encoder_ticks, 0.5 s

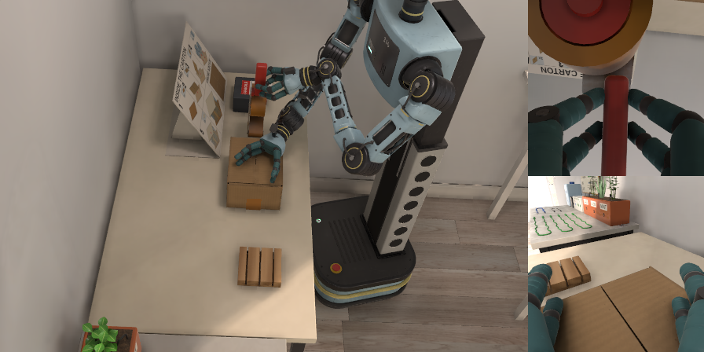R joints 9 12 -48 83 -29 0 134, 495 85 155, 69 70 -17, 71 -70 0, 112, tips 19 -66 131, 19 66 131, -19 65 132, -19 -62 132. L joints 33 8 -77 114 -25 -81 -20, 439 -113 313, 87 -30 -39, 28 96 -11, 15, tips 18 16 130, 19 -16 131, -19 -16 131, -19 15 130. Torso joints 812. Base. Camera 850 1288 1609, -19 -61 -77, -97 24 6
2145,2182,1500,2987,1714,2052,3570,112,19,-66,131,19,66,131,-19,65,132,-19,-62,132,2424,2137,1169,3350,1763,1123,1820,15,18,16,130,19,-16,131,-19,-16,131,-19,15,130,812,0,0,2048

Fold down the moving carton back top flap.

2149,2187,1492,2980,1718,2052,3575,112,19,-66,131,19,66,131,-19,69,130,-19,-76,126,2409,2155,1159,3334,1746,1155,1845,0,18,-10,118,20,25,102,-18,25,100,-18,-22,106,811,0,0,2048
